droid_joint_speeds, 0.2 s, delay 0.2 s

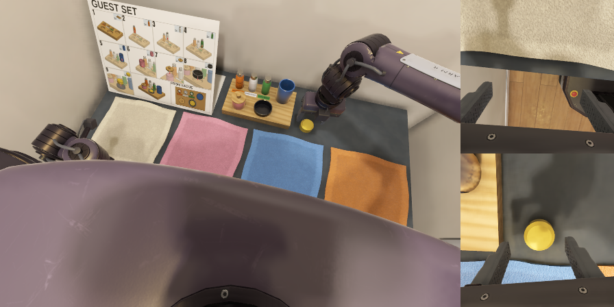R joints 76 33 -96 81 -70 -13 131, 536 -157 867, 10 1 -99, 10 -99 0, 68. L joints -23 -8 38 122 43 -102 -80, 210 439 842, 0 0 -100, 0 -100 0, 110. Torso joints 792. Base. Head 14 68. Camera 110 14 1478, 36 9 -93, 24 -97 0

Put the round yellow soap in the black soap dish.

[0.03, -0.13, -0.23, -0.21, 0.15, 0.14, -0.03, 0.38, -0.01, 0.02, 0.00, 0.02, 0.00, -0.03, 0.01, 0.00, -0.008, 0.000, 0.000, 0.00, 0.00, 0.00]
